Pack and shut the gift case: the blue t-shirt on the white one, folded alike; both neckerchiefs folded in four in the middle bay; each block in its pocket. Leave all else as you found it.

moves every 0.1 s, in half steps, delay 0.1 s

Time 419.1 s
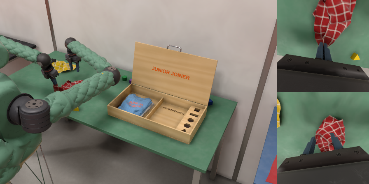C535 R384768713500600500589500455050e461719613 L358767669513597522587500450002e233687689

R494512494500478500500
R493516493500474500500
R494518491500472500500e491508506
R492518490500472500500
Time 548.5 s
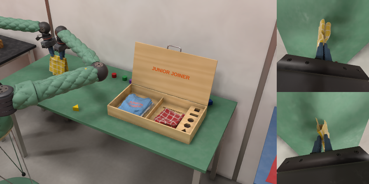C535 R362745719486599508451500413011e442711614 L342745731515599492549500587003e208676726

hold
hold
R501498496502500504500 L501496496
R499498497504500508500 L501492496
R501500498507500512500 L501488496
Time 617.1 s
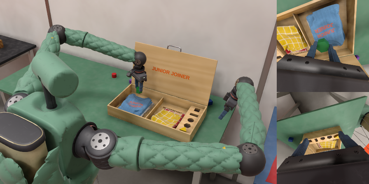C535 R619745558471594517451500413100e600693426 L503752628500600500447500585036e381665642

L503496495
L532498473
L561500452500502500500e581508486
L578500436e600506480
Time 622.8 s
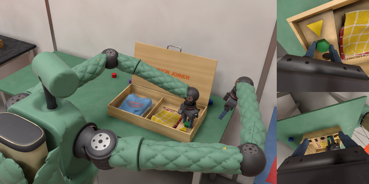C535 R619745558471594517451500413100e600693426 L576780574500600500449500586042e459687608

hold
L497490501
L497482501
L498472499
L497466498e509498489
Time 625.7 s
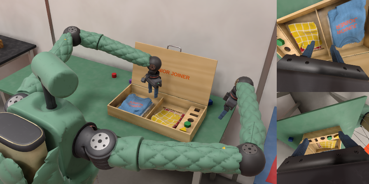C535 R619745558471594517451500413100e600693426 L521752616500600500449500586052e397665639

L418494563e428514522
L418494563e427512519
L419494564e430512516
L422494564e432512512
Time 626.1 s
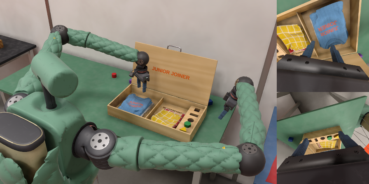C535 R619745558471594517451500413100e600693426 L502751631500600500449500586052e379665643

L420494567e431512510
L420494567e432514508
L420494567e433516506
L422496564e439518505
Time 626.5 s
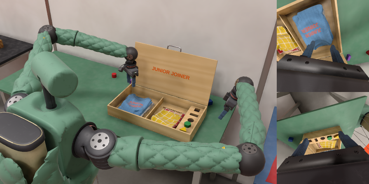C535 R619745558471594517451500413100e600694426 L487750644500600500449500586052e361667644

L423496566e440518504
L425496570e444518501
L431496567e452518500
L456496541e477516502
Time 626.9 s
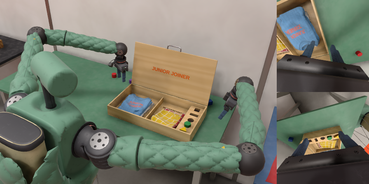C535 R619745558471594517451500413100e600694426 L471750659500600500449500586052e345670644

L484496513e501508503
Le515502503
hold
L495498504
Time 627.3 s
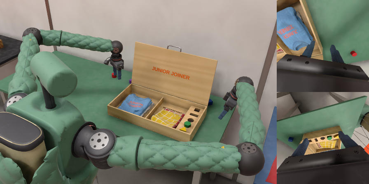C535 R619745558470594517451500413100e600694426 L468750662500600500449500586052e344670643

L472498534
L451500566
L442502584e477520502
L450506587e491518503
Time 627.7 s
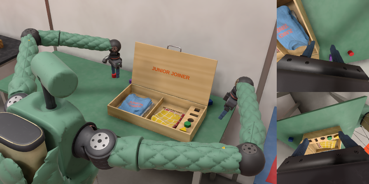C535 R619745558471594517451500413100e600694426 L460750674500600500449500586052e338672643

L458508589e501520506
L463512593e507524507
L468514596e518526509
L472516597e528526512
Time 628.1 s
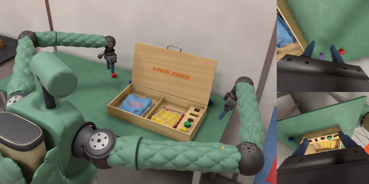C535 R619745558471594517451500413100e600694426 L453753691500600500449500586052e336676644

L478520598e542526513
L486522597e553526514
L496530593
L505538590
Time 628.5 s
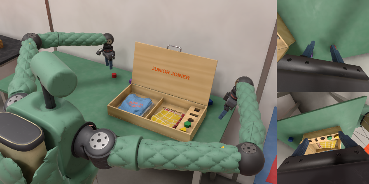C535 R619745558471594517451500413100e600694426 L449758712500600499449500586052e344681646

L512548583
L514558577e587554514
L514560562e586550511
L515556546
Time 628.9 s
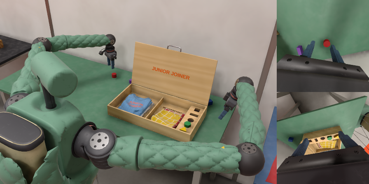C535 R619745558471594517451500413100e600694426 L452771732499600499449500586052e357690649

L512546529
L509532518
L504520508
L499518502
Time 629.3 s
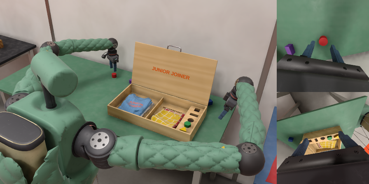C535 R619745558471594517451500413100e599694426 L454779737500600500449500586052e364696650

L497524501
L497534501
L500536500e534528499
L498536499
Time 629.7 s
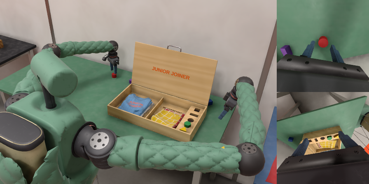C535 R619745558471594517451500413100e599694426 L454786737500600500449500586052e365699650

L498524499
L497516498
L498504499
hold
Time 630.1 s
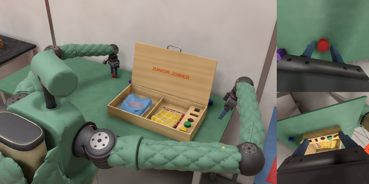C535 R619745558471594517451500413100e599694426 L454790737499600500449500586052e366701650

hold
hold
L497498501501500498497
hold
hold
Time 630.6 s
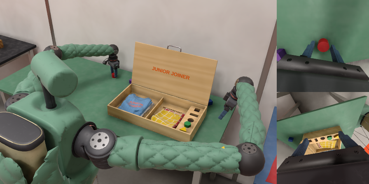C535 R619745558471594517451500413100e599694426 L454790737500600501449500586049e366702650

L497496498500500500497
hold
L497496498500500500497
hold
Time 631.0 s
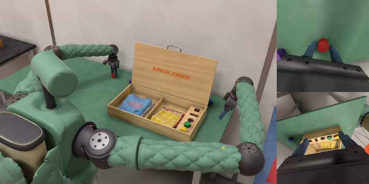C535 R619745558471594517451500413100e599694426 L454790737500600500449500586043e366701650

L498498499500500500497
hold
L498498499500500500497
hold
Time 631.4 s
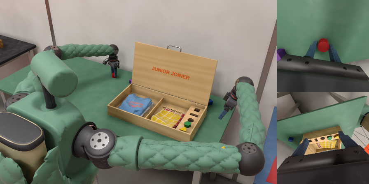C535 R619745558471594517451500413100e599694426 L454790737500600500449500586037e366702650

L497496498500500500497
hold
L497496498500500500497
hold
L497498501500500500497
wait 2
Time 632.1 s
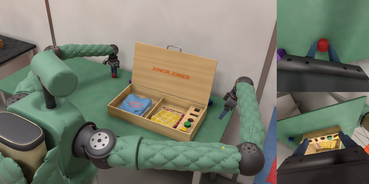C535 R619745558471594517451500413100e599694426 L454790737500600500449500586036e366702650

L497496498
hold
hold
hold
L498478499
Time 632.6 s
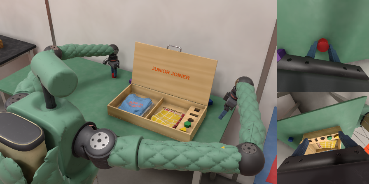C535 R619745558471594517451500413100e599694426 L454790737499600500449500586036e366701650

L498456496
L497432493e511480498
L496420485e507468497
L493414467e489460495
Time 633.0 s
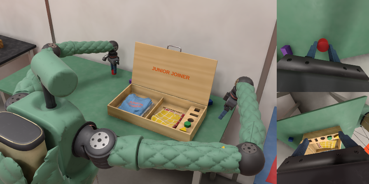C535 R619745558471594517451500413100e599693426 L454776735500600501449499586036e363694650

L488422446e472464496
L486428431e461462493
L484436422e459464492
L487446415e461470491
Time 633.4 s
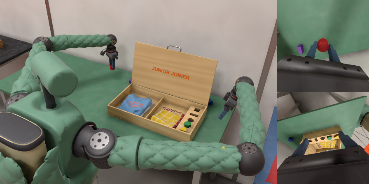C535 R619745558471594517451500413100e599694426 L452762722500600501449499586036e350684648

L493454409e465478491
L498464405e469484492
L503474401e480486494
L510482401e489488495
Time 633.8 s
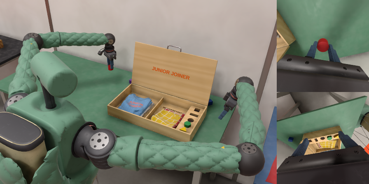C535 R619745558471594517451500413100e600694426 L452755702500600501449499586036e340677645

L517486398e499488497
L525486401e510490499
L530488404e521490502
L537490407e529490503
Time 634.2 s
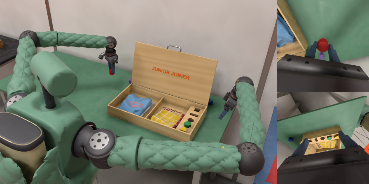C535 R619745558471594517451500413100e600694426 L459752679500600501449499586036e338674644

L545492410498500499500e543490504
L552494417e556492506
L564496422e569494508
L570496431e578498509
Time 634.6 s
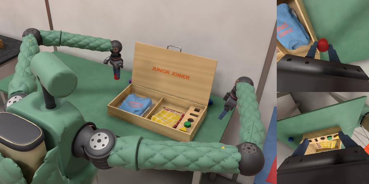C535 R619745558471594517451500413100e600694426 L470751663500600501449499586036e346670644

L575498437e587498507
L579498439e593498504
L579500439e594502502
L577498441e594502500
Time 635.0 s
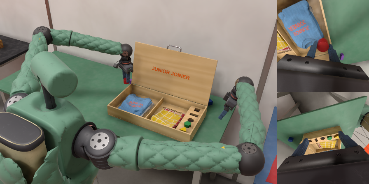C535 R619745558471594517451500413100e600694426 L487751650500600500449500586036e363668645

L578498444e596502496
L580498445e598504493
L575500444e595508491
L546500463e567510494
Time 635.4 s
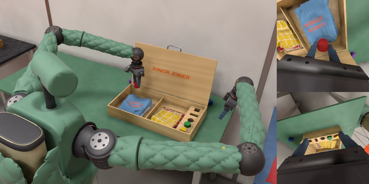C535 R619745558471594517451500413100e600694426 L505752638500600500449500586036e381667643

L513498487
hold
hold
L531498475
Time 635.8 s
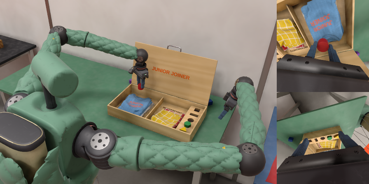C535 R619745558471594517451500413100e600693426 L507752637500600500449500586036e383667643

L568500452e589510485
L586502439e605510479
L585500441e602512476
L580500445e599516474
